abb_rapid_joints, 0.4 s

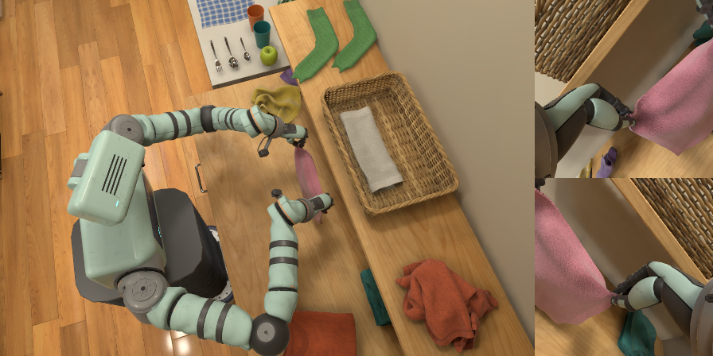R joints 94 58 -77 110 72 -79 99, 572 -103 1046, 21 3 -98, 97 13 21, 0, tips 14 30 105, 19 43 106, 4 39 105. L joints 58 26 -20 109 65 -122 77, 572 109 1060, 21 -3 -98, -97 14 -21, 0, tips 13 -32 106, 17 -43 106, 3 -39 106. Torso joints 247. Base. Camera 353 -402 2130, 8 37 -93, 96 -28 -4
T_ROB_R: MoveAbsJ [93.6,57.8,-77.2,109.9,71.6,-78.8,98.7], vmax, fine, tool0;
T_ROB_R: g_MoveTo 0.0;
T_ROB_R: Set_thumb [14.5,29.9,105.1];
T_ROB_R: Set_index [18.8,43.1,105.9];
T_ROB_R: Set_middle [4.0,39.5,104.7];
T_ROB_L: MoveAbsJ [57.9,25.9,-19.6,108.7,64.6,-122.0,76.6], vmax, fine, tool0;
T_ROB_L: g_MoveTo 0.0;
T_ROB_L: Set_thumb [13.4,-31.5,105.5];
T_ROB_L: Set_index [17.2,-43.0,105.7];
T_ROB_L: Set_middle [2.9,-39.3,106.0];
Set_torso [247.5];
Set_base [0.0,0.0,0.0];

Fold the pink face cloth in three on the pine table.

T_ROB_R: MoveAbsJ [89.4,57.4,-78.0,111.1,65.3,-77.1,100.4], vmax, fine, tool0;
T_ROB_R: Set_thumb [15.4,57.5,92.5];
T_ROB_R: Set_index [15.2,24.4,96.5];
T_ROB_R: Set_middle [4.2,33.0,100.9];
T_ROB_L: MoveAbsJ [53.5,26.0,-22.2,109.7,58.5,-115.7,74.2], vmax, fine, tool0;
T_ROB_L: Set_thumb [15.5,-60.5,92.0];
T_ROB_L: Set_index [16.1,-25.1,97.1];
T_ROB_L: Set_middle [4.2,-30.0,100.1];
Set_base [0.0,-0.1,0.0];
